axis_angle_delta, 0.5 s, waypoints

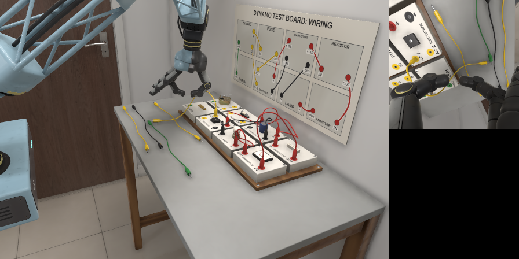R 698 270 119, -4 11 -99, -87 48 9, 18, tips 0 -22 158, 30 125 157, 0 20 160, -30 123 158. Camera 241 -652 503, 42 79 -46, 89 -46 0

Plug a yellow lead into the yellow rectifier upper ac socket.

position: -5.0 4.1 -3.8; rotation: -0.21 0.21 -0.95 40.0; gripper: 1.8; thumb: 0.0 0.0 0.0; index: 0.0 0.0 -0.1; middle: 0.0 0.1 0.0; ring: 0.0 0.2 -0.1
